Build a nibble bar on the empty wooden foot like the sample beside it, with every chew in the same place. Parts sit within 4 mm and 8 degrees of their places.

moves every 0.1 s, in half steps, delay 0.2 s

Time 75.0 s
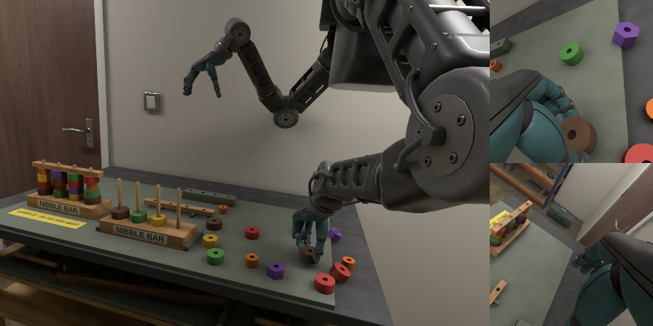C513 R464497490500600501403500526096t515488623i521606624m504606625r487607622e540509526 L545586404503599488526487404041t515481624i524425626m506425625r490460563e547501303

L401450522t501482496i499510498m500510497r500499497
L397456522t501485497i499508499m500508498r500499497
L397456522
L398456519r500499498
L397456522
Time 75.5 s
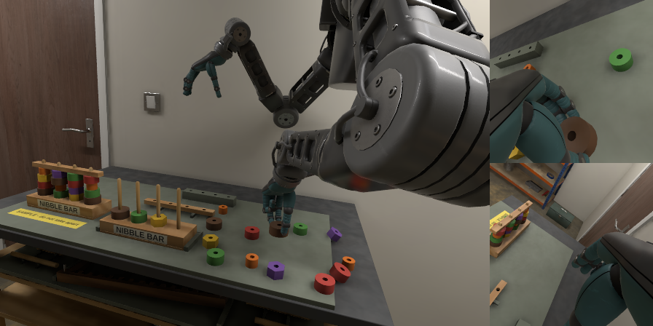C513 R464497490500600501403499526096t515488623i521606624m504606625r487607622e540509526 L523572409503599488526488404041t515482624i524426625m506426625r490459558e532501303

L397456522
L397456522
L399456521
L400456523
L397456522
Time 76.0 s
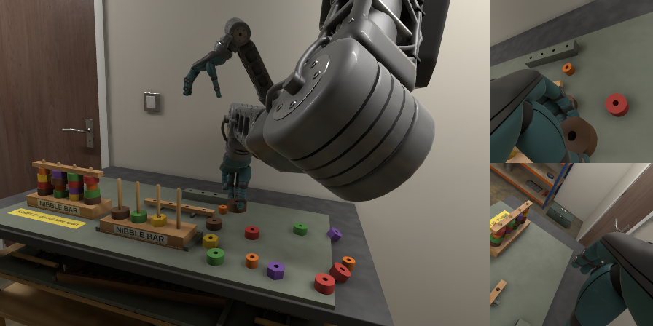C513 R464497490500600501403499526096t515488623i521606624m504606625r487607622e540509526 L496560414503599488526488404041t515482624i524426626m506426625r490458556e518502309

L397456522t502483497r500499500
L399458521t502484497
L407460520t502482496i499509498m500509497
L425466517t502480496i499510498m500510497
L447476512t502478496i499511498m499511497
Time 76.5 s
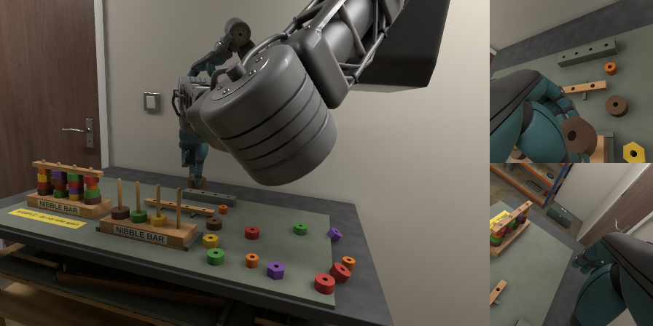C513 R464497490500600501403499526096t515488623i521606624m504606625r487607622e540509526 L470549420503599488526488404041t515482624i524426626m506426625r490457556e504502318

L472488506t501481496i499509498m499509497
Lt501484497i499508498m500508498
hold
hold
L508514493i499508499
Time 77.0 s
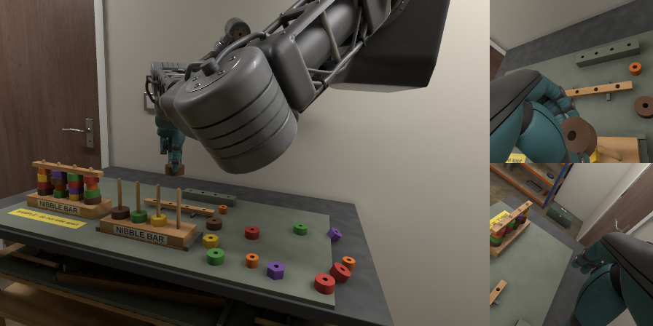C513 R464497490500600501403500526096t515488623i521606624m504606625r487607622e540509526 L458543423503599488526488404041t515482624i524426625m506426625r490457556e498502324

L517526487502502499500t501482497i499509499m500509498
L518536487t502480496i499510498m500510497
L512536493t501484497i499508498m500508497
L506534498
L502530499m499508498
